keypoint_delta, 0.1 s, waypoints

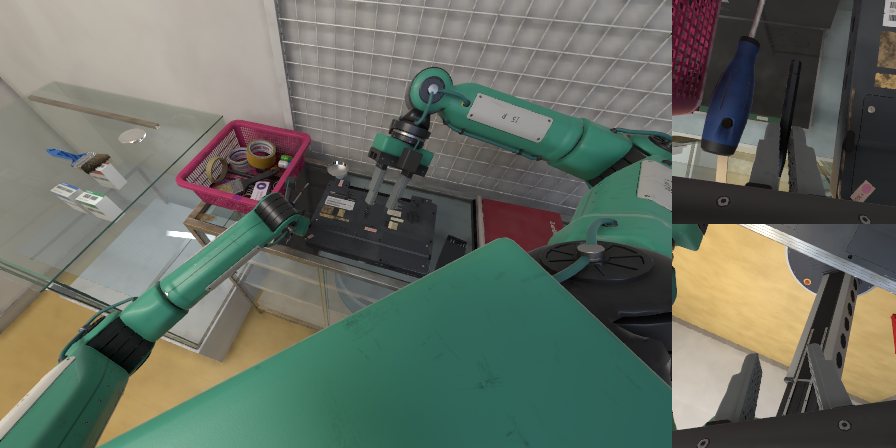R 93 400 344, -32 80 -50, 91 42 8, 40. L -123 620 436, 2 88 47, 94 14 -31, 9. Camera 645, 0 81 58, 100 0 0

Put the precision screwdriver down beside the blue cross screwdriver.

R501501501498499500498499500 L500500500492498503508501497
